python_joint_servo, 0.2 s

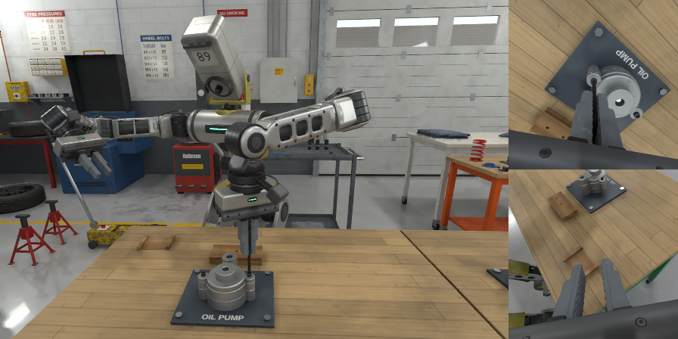R joints 86 54 -74 94 -53 70 -53, 470 -131 212, 0 77 -64, 100 0 0, 21. L joints 115 52 -120 87 -74 81 81, 491 323 120, 0 0 -100, 79 -62 0, 5. Torso joints 340. Base. Camera 911 562 404, -85 -45 -26, -47 88 -1
right.servo_j([1.496, 0.951, -1.295, 1.645, -0.921, 1.225, -0.929])
right.gripper.move(0.021)
left.servo_j([2.007, 0.910, -2.097, 1.517, -1.297, 1.415, 1.420])
left.gripper.move(0.005)
torso.move(0.340)
base.move(0.000, 0.000, 0.000)

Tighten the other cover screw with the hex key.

right.servo_j([1.495, 0.951, -1.296, 1.645, -0.922, 1.224, -0.930])
left.servo_j([2.036, 0.893, -2.146, 1.510, -1.269, 1.391, 1.874])
left.gripper.move(0.000)
